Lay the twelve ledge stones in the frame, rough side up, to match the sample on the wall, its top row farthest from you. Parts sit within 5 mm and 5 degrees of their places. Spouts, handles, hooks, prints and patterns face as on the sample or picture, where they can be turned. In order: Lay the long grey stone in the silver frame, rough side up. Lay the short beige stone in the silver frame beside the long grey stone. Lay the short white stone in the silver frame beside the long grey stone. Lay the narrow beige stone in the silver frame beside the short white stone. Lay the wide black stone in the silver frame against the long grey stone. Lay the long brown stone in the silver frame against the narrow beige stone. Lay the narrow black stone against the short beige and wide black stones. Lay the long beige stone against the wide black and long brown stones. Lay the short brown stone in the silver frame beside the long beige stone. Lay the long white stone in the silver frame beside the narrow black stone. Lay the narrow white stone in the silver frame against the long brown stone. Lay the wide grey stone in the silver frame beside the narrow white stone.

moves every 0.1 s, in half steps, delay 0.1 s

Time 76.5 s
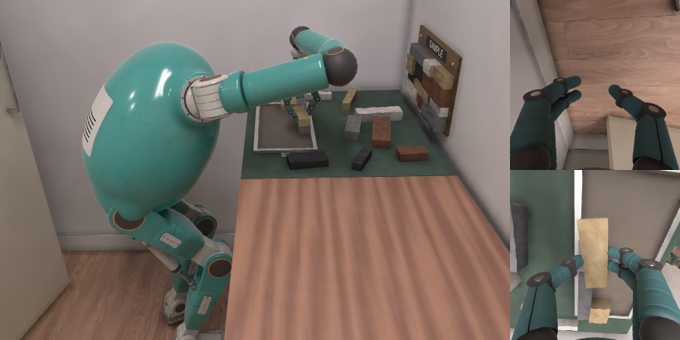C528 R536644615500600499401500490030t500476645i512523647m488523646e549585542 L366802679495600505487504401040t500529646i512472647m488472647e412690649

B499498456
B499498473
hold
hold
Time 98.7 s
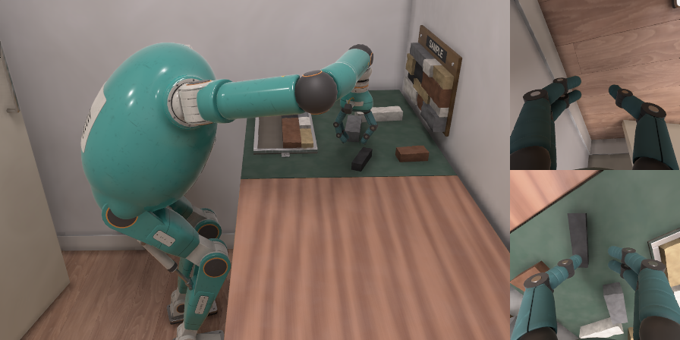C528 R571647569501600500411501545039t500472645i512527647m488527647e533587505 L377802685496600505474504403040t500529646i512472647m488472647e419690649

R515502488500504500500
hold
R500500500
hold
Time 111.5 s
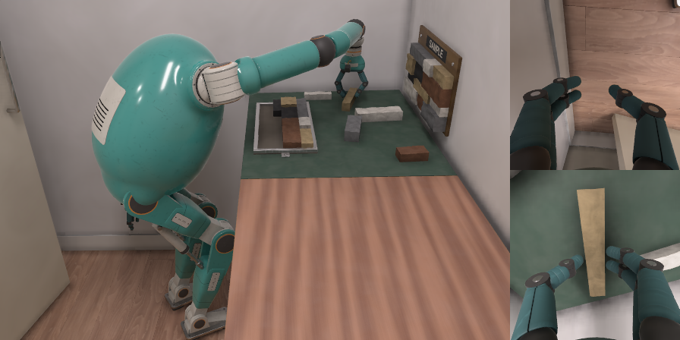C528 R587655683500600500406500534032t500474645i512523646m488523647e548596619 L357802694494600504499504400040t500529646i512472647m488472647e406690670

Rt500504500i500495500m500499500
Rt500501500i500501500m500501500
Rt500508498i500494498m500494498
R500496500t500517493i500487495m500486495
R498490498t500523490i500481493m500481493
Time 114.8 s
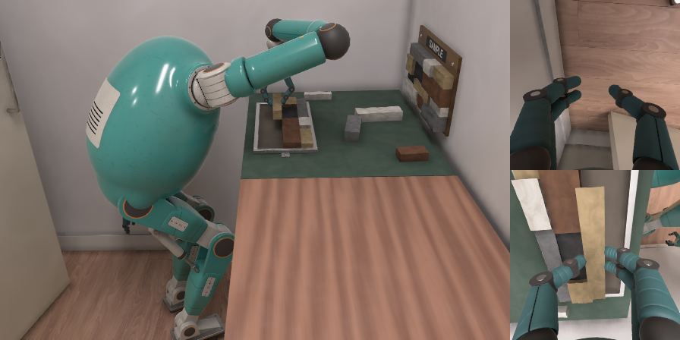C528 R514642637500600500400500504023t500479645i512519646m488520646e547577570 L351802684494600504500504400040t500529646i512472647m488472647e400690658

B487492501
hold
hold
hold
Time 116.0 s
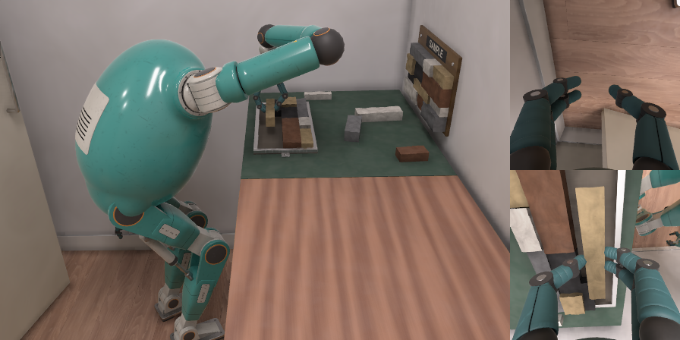C528 R511646633500600500400500504023t500479645i512519646m488520646e546579568 L348802679494600504500504400040t500529646i512472647m488472647e398690655

R500524500
R499528504
R499530506t500517493i500486495m500486496
R499524506t500506498i500495499m500495499
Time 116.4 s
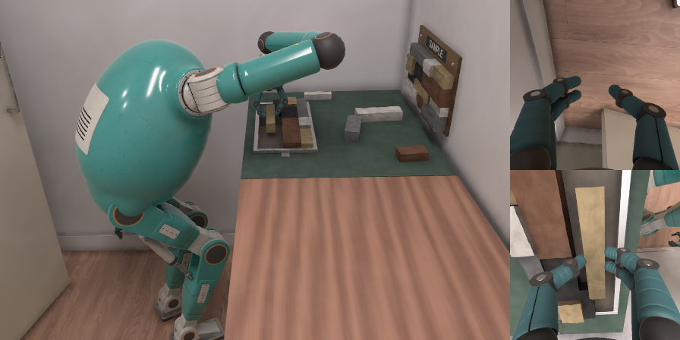C528 R511651633500600500400500503023t500479645i512519646m488520646e547582569 L348802679494600504500504400040t500529646i512472647m488472647e398690655

R501512506t500499500i500501500m500501500
R501504504t500498500i500502500m500502500
Rt500497500i500503500m500503500
Ri500503500m500503500
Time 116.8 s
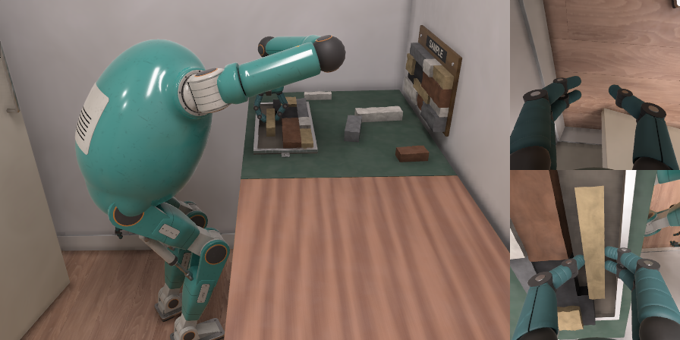C528 R511655634500600500400500504028t500477645i512521646m488521646e548584571 L348802679494600504500504400040t500529646i512472647m488472647e398690655

R500500500502500498500
R500498498500500488500i500502500m500502500
R498494498499500476500t500499500i500502500
R498494500500500470500m500502500e486470542
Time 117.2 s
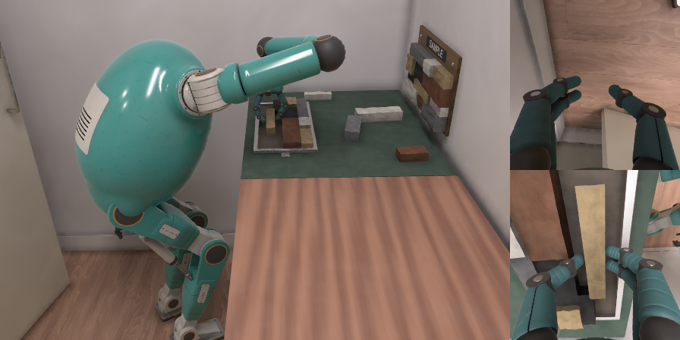C528 R511655634506600500400506504032t500475645i512524647m488524646e547582574 L348802679494600504500504400040t500529646i512472647m488472647e398690655

R498494500500500470500
R498494500498500470500m500501500
R500496500498500472500t500499500
R516498500500500482500
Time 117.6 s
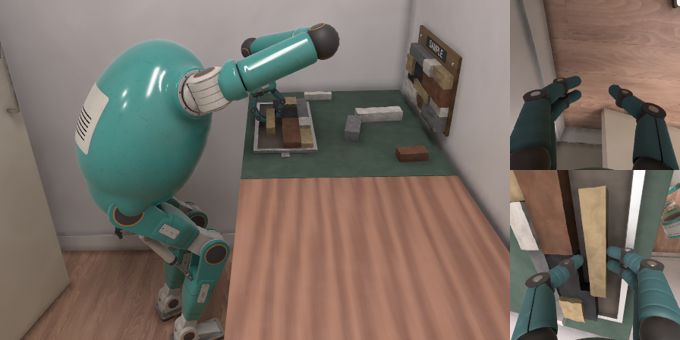C528 R511653635528596500404528503034t500474645i512525647m488525646e543577584 L348802679494600504500504400040t500529646i512472647m488472647e398690655

R530500500
R534500499
R528500500
R516500502
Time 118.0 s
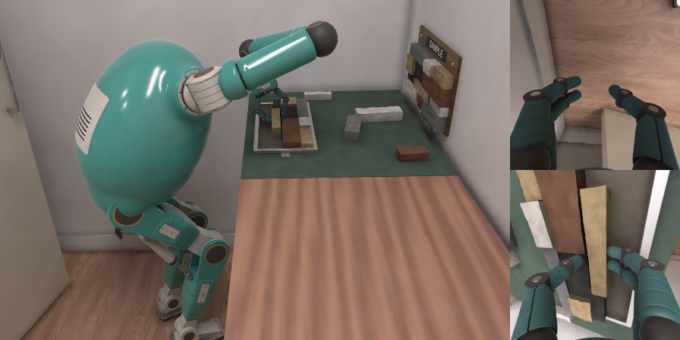C528 R516653634533594499406533503036t500473645i512526647m488526646e544577582 L348802679494600504500504400040t500529646i512472647m488472647e398690655

hold
Rm500497500
Ri500497500
R502500500i500496500m500496500
R494500501m500495499
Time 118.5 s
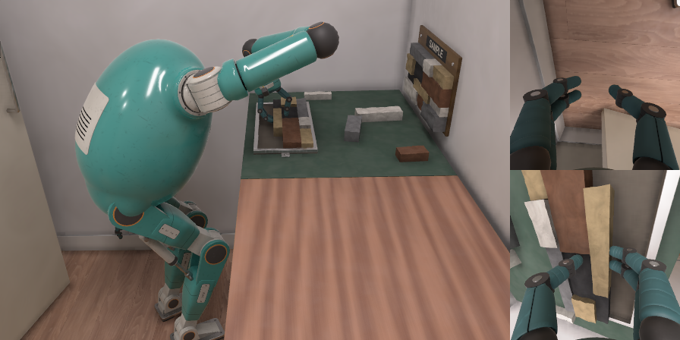C528 R517653634533594499406533503038t500473645i512528647m488528647e544577580 L348802679494600504500504400040t500529646i512472647m488472647e398690655

R488496502i500495499
R490472501m500495499
R498448498t500495500i500504499m500504500e488464485
R511456492t500487500i500514500m500514500
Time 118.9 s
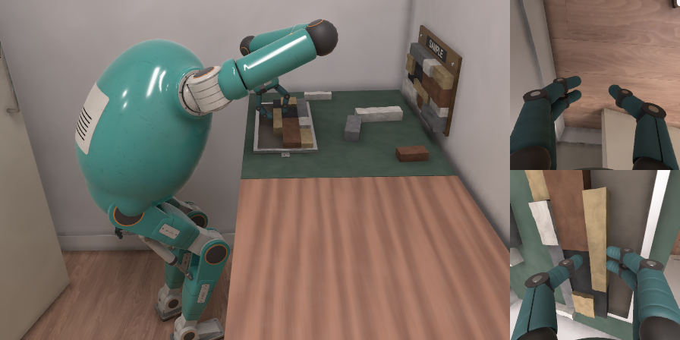C528 R516649635533594499406533503034t500473645i512524646m488523646e544576581 L348802679494600504500504400040t500529646i512472647m488472647e398690655

R526480484500500502500t500479500i500523500m500523500
R545496472501500506500t500476500i500526500m500526500
R559500462501498508500m500519500
R574502452501498508500
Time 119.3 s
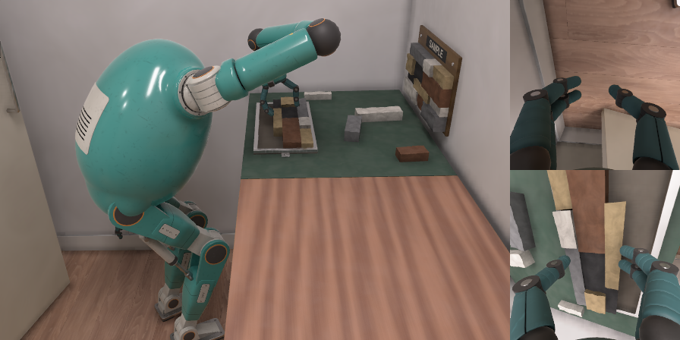C528 R525645629530595500405530503085t500448645i512550647m488550647e544574566 L348802679494600504500504400040t500529646i512472647m488472647e398690655

R584502446499498508500
R585502444499498508500i500501500
R587502446499498508500e484516409
R587500446501500508500e477508422
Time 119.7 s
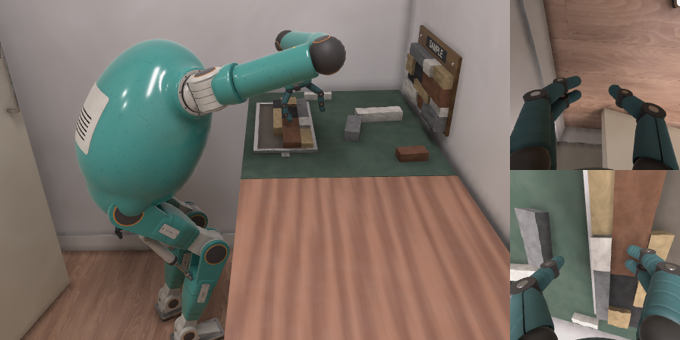C528 R541645618524597500403524502092t500445645i512554646m488554647e544579548 L348802679494600504500504400040t500529646i512472647m488472647e398690655

R587498446501500508500
R587498444499498508500
R585498444499498506500
R587498446499498506500
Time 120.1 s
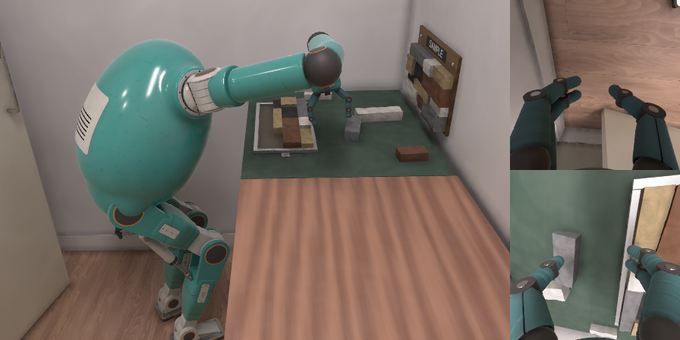C528 R560645605517598500402517501092t500445645i512554646m488554646e539581533 L348802679494600504500504400040t500529646i512472647m488472647e398690655

R587500446501498508500
R587502446501498508500
R587502446499498506500
R587502446499498506500e505504505
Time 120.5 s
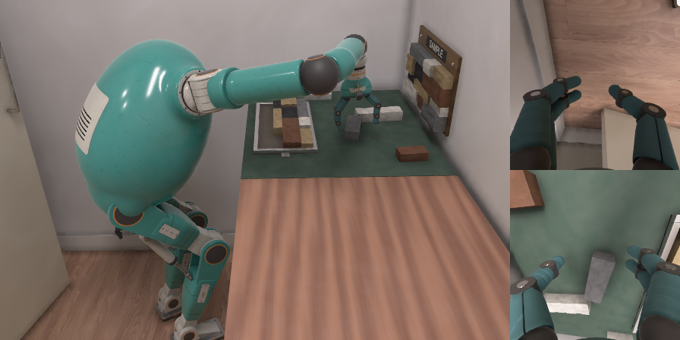C528 R581645591511599500401511500092t500445645i512554646m488554646e537585527 L348802679494600504500504400040t500529646i512472647m488472647e398690655

R587504446499498508500e508504513
R589504445499498508500e515508524
R587506446499498506500e518510530
R580506451501498506500
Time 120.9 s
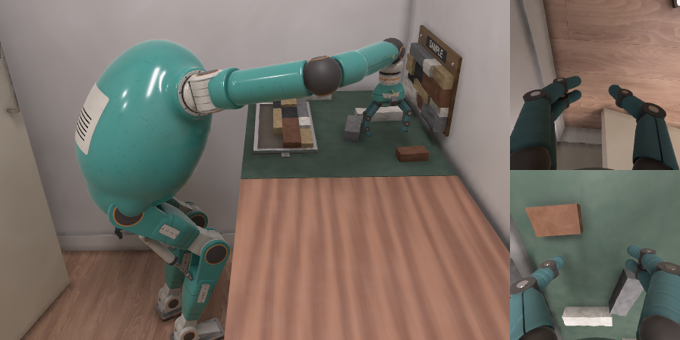C528 R598646581504600500400504499092t500445645i512554646m488554646e539586530 L348802679494600504500504400040t500529646i512472647m488472647e398690655

R567506457499498506500
R552504467
R535502477500500500500
R518500487
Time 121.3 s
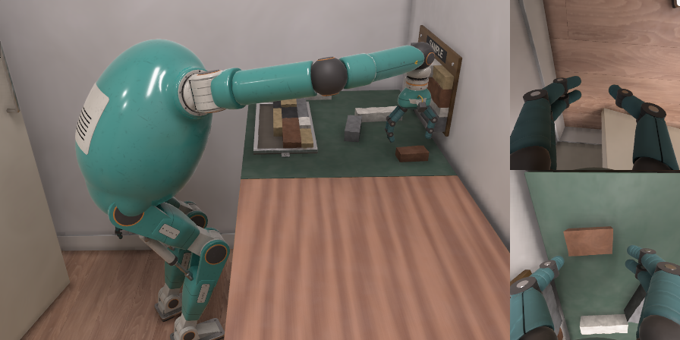C528 R611647572500600500400500497092t500445645i512554646m488554646e544589538 L348802679494600504500504400040t500529646i512472647m488472647e398690655

hold
hold
hold
R501518496498500500500
R503536494t500502500i500499500m500499500
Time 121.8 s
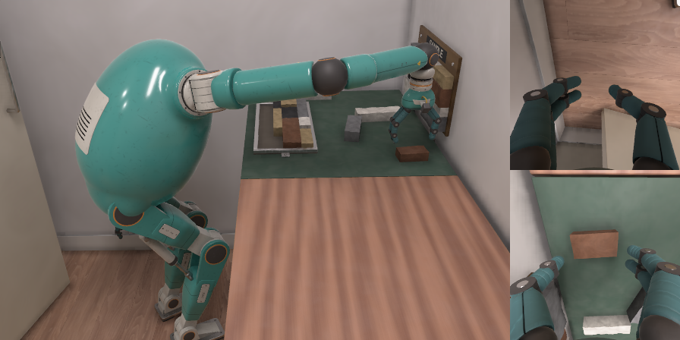C528 R612647571500600500400500497092t500445645i512554646m488554646e544589540 L348802679494600504500504400040t500529646i512472647m488472647e398690655

R501544496i500498500m500498500
R500538500t500505500i500495500m500496500
R500526500i500494500m500495500
R500516500i500494500m500495500
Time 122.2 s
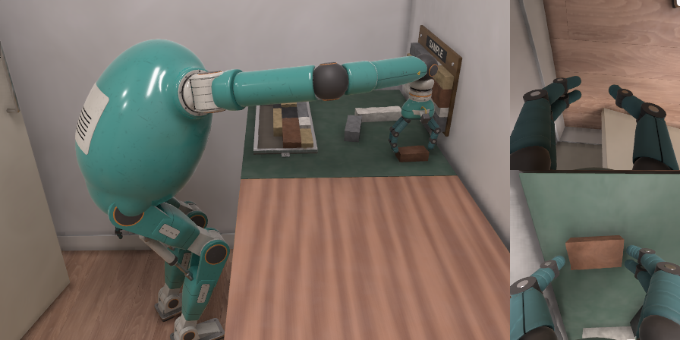C528 R613655570500600499400500497088t500447645i512552646m488552646e545593539 L348802679494600504500504400040t500529646i512472647m488472647e398690655

Rt500502500i500494500m500495500
Rt500502500i500500501m500499500
Rt500498500i500499500m500499500
Rt500508500i500492500m500493500
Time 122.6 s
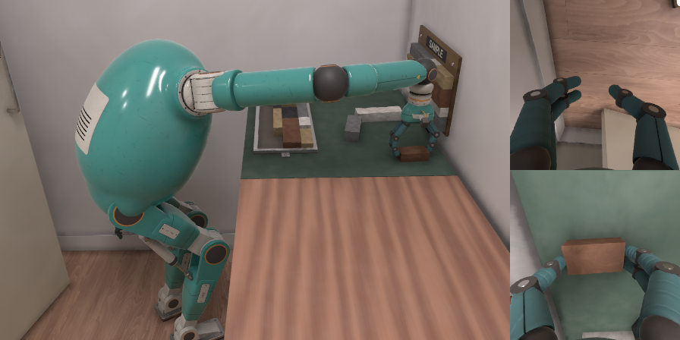C528 R613657570500600499400500497082t500449645i512548647m488548646e545594539 L348802679494600504500504400040t500529646i512472647m488472647e398690655

Rt500519499i500483499m500484499
Rt500527497i500478498m500479498
R500496500
R498488502t500528496i500477497m500478497
R485474508500496500500
R470460516500488500500m500478498
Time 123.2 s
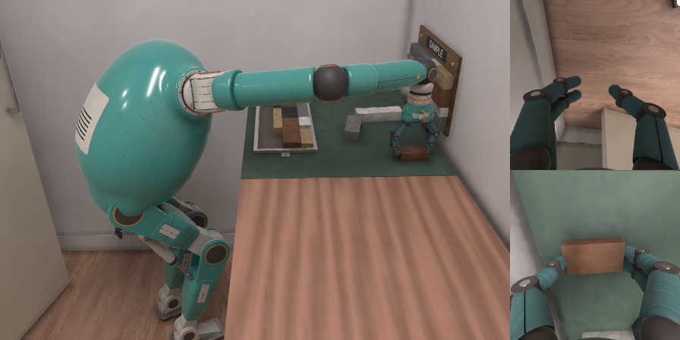C528 R612657570500600499400500497077t500452645i512545647m488545646e545593539 L348802679494600504500504400040t500529646i512472647m488472647e398690655

R449450527500480500500e480468470
R436448535500474500500e480466470
R438458533500476500500
R445474530500478500500
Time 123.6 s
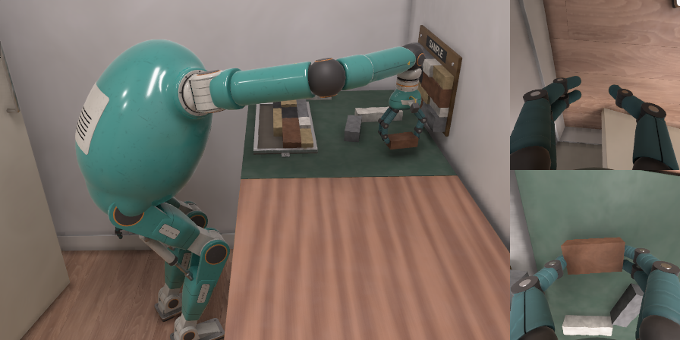C528 R603647576501600500401500484077t500452645i512545646m488545646e541587533 L348802679494600504500504400040t500529646i512472647m488472647e398690655

R451482527500480502500
R449482529500480502500
R432486537500472500500
R414492548500464500500
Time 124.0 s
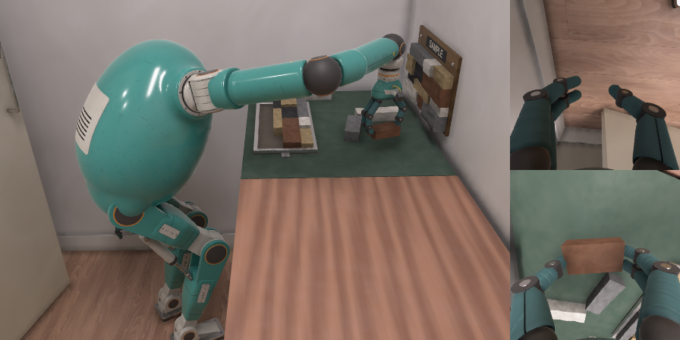C528 R591643582500600500405500468077t500452645i512545646m488545646e539585530 L348802679494600504500504400040t500529646i512472647m488472647e398690655

R404494553500462502500e493490493
R402494554500462502500e496486501
R404496553500462500500
R404498553500462500500
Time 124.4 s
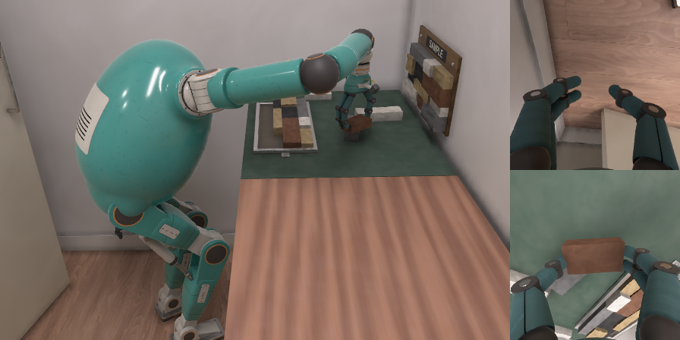C528 R569641595501600500420500440077t500452645i512545646m488545646e537583528 L348802679494600504500504400040t500529646i512472647m488472647e398690655

R404498553500460502500
R404498553500460502500
R404500553500462502500e516490540
R404502551500462502500e515484550
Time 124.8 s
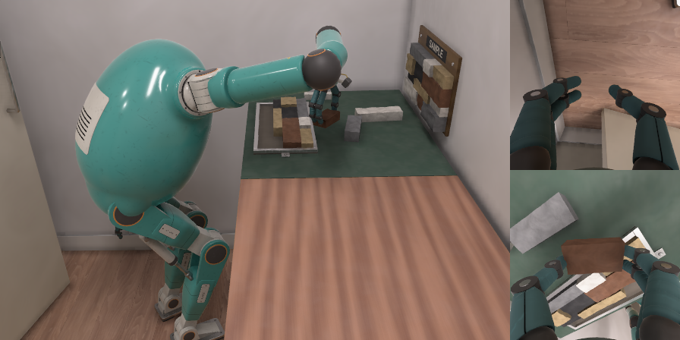C528 R548641607501600500441500419077t500452645i512545646m488545646e540581535 L348802679494600504500504400040t500529646i512472647m488472647e398690655

R404502551500462502500e518488556
R406504553500462500500e519488568
R406504553500462500500e519490578
R406504553500462502500e516492585
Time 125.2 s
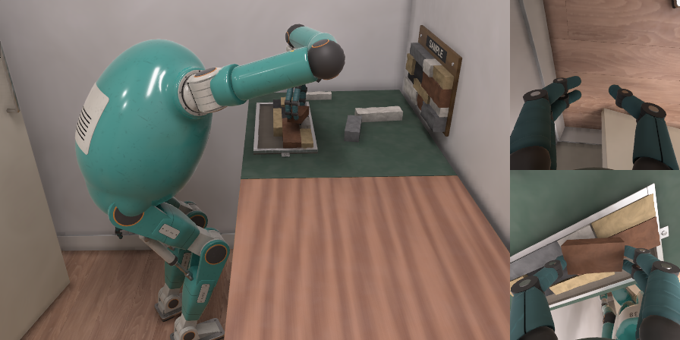C528 R527642619501600500467500406077t500452645i512545646m488545646e544579549 L348802679494600504500504400040t500529646i512472647m488472647e398690655

R415506546500466502500e509492584
R429508540500470500500e505492578
R446508532500476500500e502496562
R463506521500484502500e500498542
